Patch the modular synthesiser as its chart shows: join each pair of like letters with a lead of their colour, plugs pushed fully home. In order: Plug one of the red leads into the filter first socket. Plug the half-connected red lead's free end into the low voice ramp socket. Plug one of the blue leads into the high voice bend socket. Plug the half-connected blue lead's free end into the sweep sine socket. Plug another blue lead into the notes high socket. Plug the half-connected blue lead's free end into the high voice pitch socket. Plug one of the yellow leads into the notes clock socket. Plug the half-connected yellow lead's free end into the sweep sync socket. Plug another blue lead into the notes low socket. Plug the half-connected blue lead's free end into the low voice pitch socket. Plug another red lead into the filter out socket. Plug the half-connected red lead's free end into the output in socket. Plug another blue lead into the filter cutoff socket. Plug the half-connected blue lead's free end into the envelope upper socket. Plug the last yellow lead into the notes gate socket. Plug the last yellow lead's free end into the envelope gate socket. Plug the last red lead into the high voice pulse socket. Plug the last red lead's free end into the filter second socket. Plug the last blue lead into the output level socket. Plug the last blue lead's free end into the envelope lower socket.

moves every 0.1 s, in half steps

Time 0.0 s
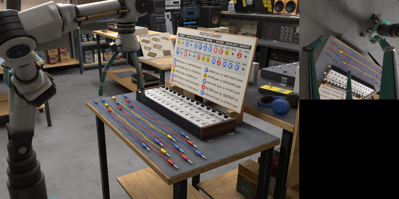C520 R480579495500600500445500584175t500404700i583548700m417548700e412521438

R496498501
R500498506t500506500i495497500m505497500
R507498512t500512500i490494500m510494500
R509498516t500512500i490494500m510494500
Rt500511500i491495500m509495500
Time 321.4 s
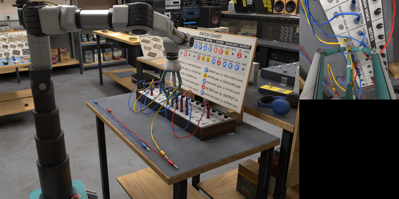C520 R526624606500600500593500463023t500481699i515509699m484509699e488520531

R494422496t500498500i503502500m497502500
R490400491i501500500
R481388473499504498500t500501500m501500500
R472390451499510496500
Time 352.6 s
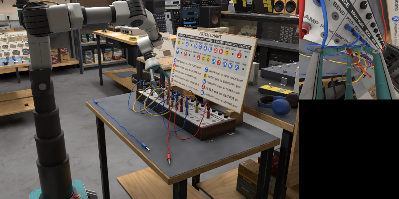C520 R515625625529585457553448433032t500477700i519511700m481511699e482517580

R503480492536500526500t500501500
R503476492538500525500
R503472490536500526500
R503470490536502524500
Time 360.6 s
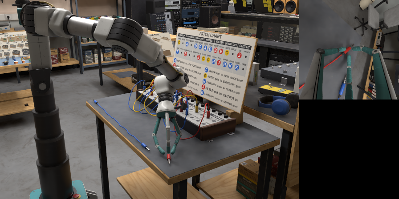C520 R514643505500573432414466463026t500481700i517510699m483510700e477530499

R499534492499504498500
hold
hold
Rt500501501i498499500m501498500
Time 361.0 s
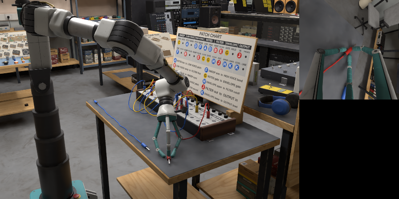C520 R515647504500573431413467464024t500483699i517510699m485511699e478533500

Rt500503501i496498500m503496500
Rt500503501
Rt500503500i496498500m503497500
R495502498501500502500t500498500i496498500m499499500
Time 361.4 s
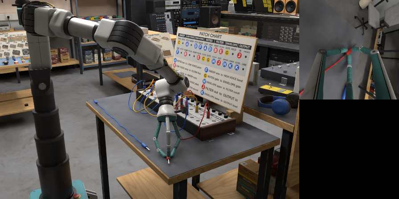C520 R515647504500573432413467464015t500488699i512507699m488509699e478533500

Ri496498500
Rt500498501i496498500
Rt500498501i500499500m499499500
Rt500502500i495497498m504496499
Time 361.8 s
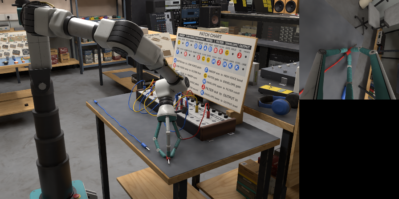C520 R515647504500573432413466464014t500487699i510506700m488509699e478533500

hold
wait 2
R496498500t500504499i493496498m506495498
R496494500i492496497m507495497
R496488500t500505498
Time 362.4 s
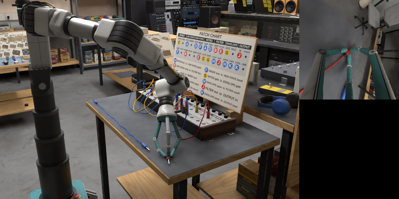C520 R514647504500573432413466464011t500487699i509505699m489507699e478533500

R496482501
R500466511t500503499i498499500m503497499
R505446524502500499500i500500501m503496499
R511422539508500499500t500503499
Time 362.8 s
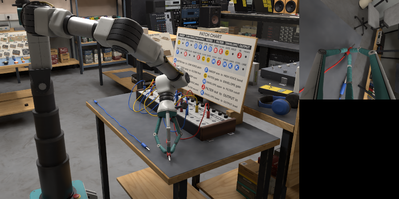C520 R515641506500574432413467464010t500487698i507504699m489508699e477531499

R515402548517500500500e489450472
R515390554528500500500e478444455
R516386556539502499500t500504499i499499499m504495498
R517390558546502501500i499498499m505494498
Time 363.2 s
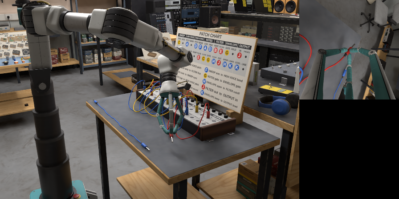C520 R518625516500584446413473459010t500487698i507504698m489507699e474522492

R517392562548502500500t500506498i497498499m506493497
R516396567548502500500m507493497
R517400573548502500500t500507498
R516408578549502499500i498498499
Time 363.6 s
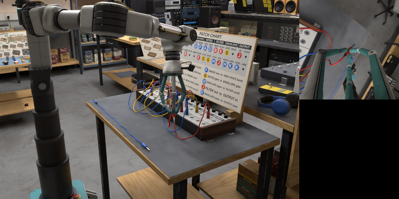C520 R521611527499595468412484454009t500488698i506504698m489507699e468517483

R516416582549502499500t500504499i501499500m504494498
R516426588549502499500e484492483
R519436596549500499500i501500500e493494492
R523448601549500499500
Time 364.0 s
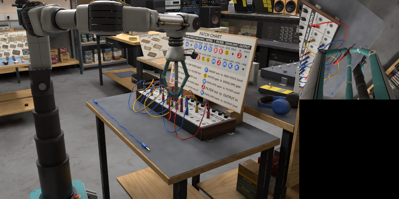C520 R525598545499600499412499452010t500487699i507504698m489507699e466515481

R527456604549502499500
R533466603549502499500
R537476603549502499500t500505498i499499500
R546484602550502497500t500506498m506493497
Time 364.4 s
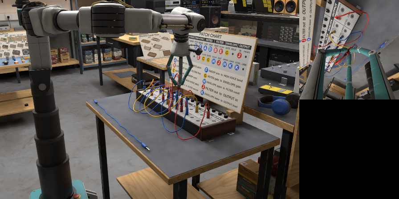C520 R531592564499596527412512455010t500487698i507504698m489507699e467516482

R553494599550502497500t500507498i498498500m507492497
R558504595550502497500
R562520594549502498500
R560546586542502498500t500506498
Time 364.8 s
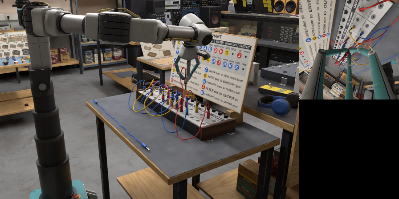C520 R540592580500587550411523460009t500488698i507503699m489507699e471523487

R555572577536502498500
R538596558523502499500e521568546
R523610536e514564540
R509604518e508552529
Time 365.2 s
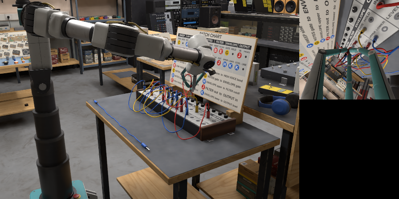C520 R548608592500578563411529464009t500488698i507503699m489507699e475533495

R501586508
R497554503t500503499i501500500m504494498
Ri497498498m505497498
R496508501t500504499i497498498m506496498
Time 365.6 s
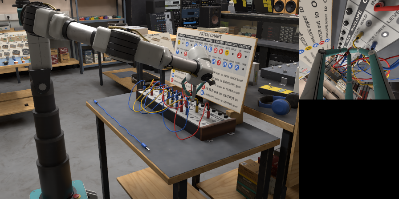C520 R548617593501578563411529465009t500487699i505504698m489507699e476539498

Rt500505499i496497498
Rt500506499i496497499m507495498
Rt500504499i499498500m505496498
hold
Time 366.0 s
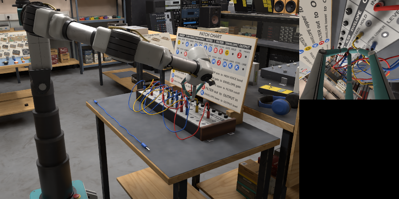C520 R548618593501578563411529465008t500487699i504504698m489507699e476539498

Rt500504499i499498499m506496498
hold
hold
hold
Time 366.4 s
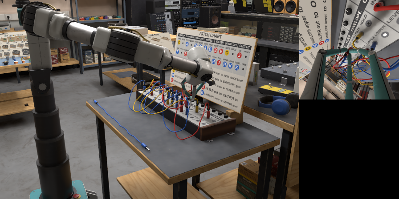C520 R548618593501578563411529465008t500487699i504504698m490508699e476539498

hold
hold
R502508499499500496500
R503520497496500495500i499498500m504496498
R503524497
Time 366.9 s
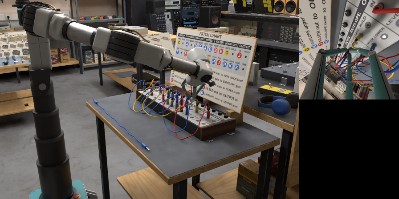C520 R549620592502579562412530464008t500487699i504504698m490508699e476539498

R500520500
R498514501
R498512501
hold
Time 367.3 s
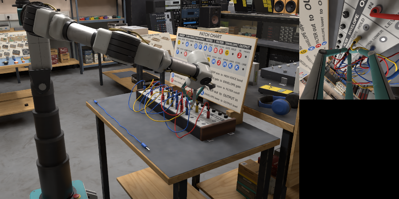C520 R549623592502579561412531464008t500487699i504504698m489507699e476540499

hold
hold
hold
R496502501
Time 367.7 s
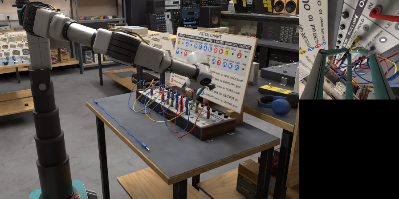C520 R549623592502579561412531464008t500487699i504504698m489507699e476541499

R496506501t500504499
Rt500501499i503500500m502498499
Rt500495500i510504501m496501500
R498500501t500492500i514507501m492503500
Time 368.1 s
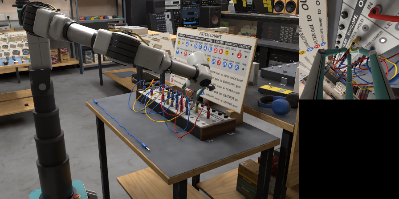C520 R549624592502579561412531464014t500484699i508506698m487508699e476541499

Rt500492501i515507502
Ri512506501m495503500
Ri510504501
Ri508503501
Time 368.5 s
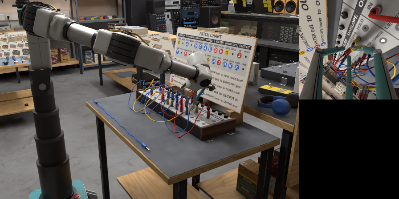C520 R549624592502579561412531464032t500478700i519511699m481511699e476541499

hold
R497498503496500500500i505502502
R496496506490500502500
R495494509481500501500i503501501
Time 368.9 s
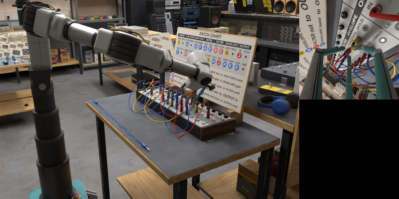C520 R549625592502581559412529463034t500478700i522512700m481511699e476541500

R496492510472500500500i502500501
R495488515464500502500
R496484517460500501500i501500500
R496480517458500502500i500499500
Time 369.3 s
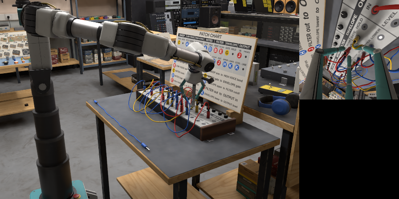C520 R549624593501591542411520459034t500478700i522513700m481511699e481534506

R498476516457500500500
R498474516455500501500i499498499
R496472517457500500500i498498499
R496474517460500501500
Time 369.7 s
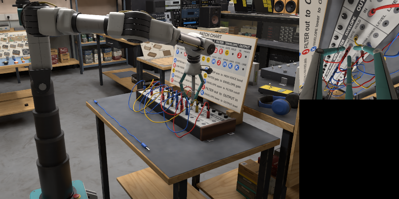C520 R549621594501598522411511455033t500478700i521511700m481511699e486526519

R494476513464500502500t500503500i497498500m502499501
R496480510470500501500t500504499i497499499m502498499
R495484509477500501500t500506498i494497498m505497498
R496488506485500500500t500502500i498500500m502499500
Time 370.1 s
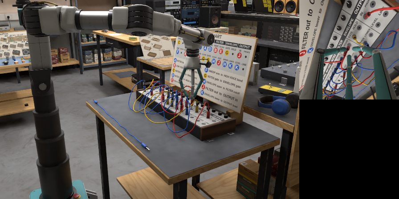C520 R548618595500600503411501454022t500483699i516509698m485509698e488521530

Rt500503499i496498499m504498499
Rt500498501i501501501m498501501
hold
hold
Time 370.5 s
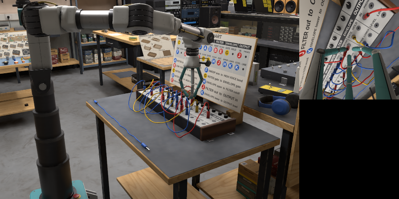C520 R548618595500600500411500454024t500482699i516509699m484510699e489520532

Rm499500501
R499496503t500505500i497498500m503498500
R507496506
R509498507t500505500i496498500m504498500
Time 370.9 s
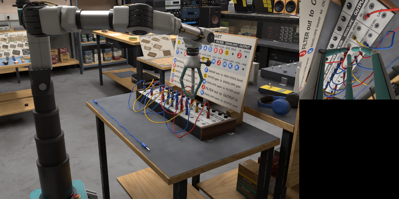C520 R549618595500600500411500454019t500485700i514508699m486508699e489520533

R507498506t500505500i496498500m504498500
R499498503t500505500
R492496497t500505500i496498500m504498500
R489502494t500505500i497498500m504498500
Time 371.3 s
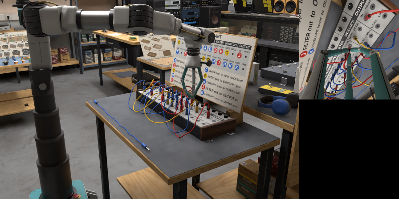C520 R550618595500600500411500454009t500491700i510506699m490506699e489521534

R491512495t500505500i497498500m504498500
R493524499t500501500i501500500m504498500
R496532501t500501500i500499500m500499500
R496538501t500506498i493496498m506496498
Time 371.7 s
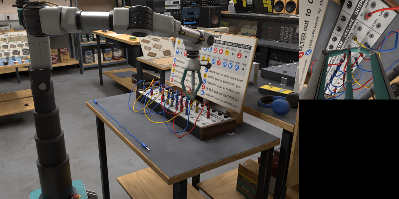C520 R549621595500600501411500454005t500494700i510505700m492504700e489522533

R496540500t500509497i489494496m509495496
R496536500
R495532498
Ri490495497
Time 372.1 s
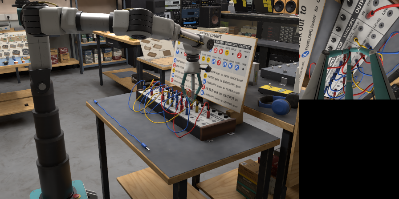C520 R549625595500600501411501454003t500495699i509504699m493504699e489525534

hold
hold
R495506498t500506498i492496498m507496498
R495500498t500503499i496498499m503498499
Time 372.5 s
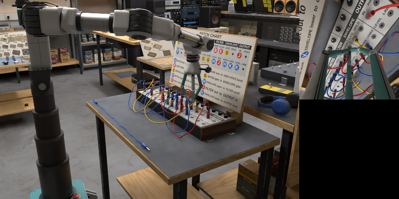C520 R549626595500600501411501454003t500495699i509505699m493504699e489525534

R495496498t500499500i501500500m499500500
R495488498t500499500i501501500m499501500e500488500
R496472500t500499500i502501500m499502500e499480498
R496450500t500499500i502502500m498502500e500472494
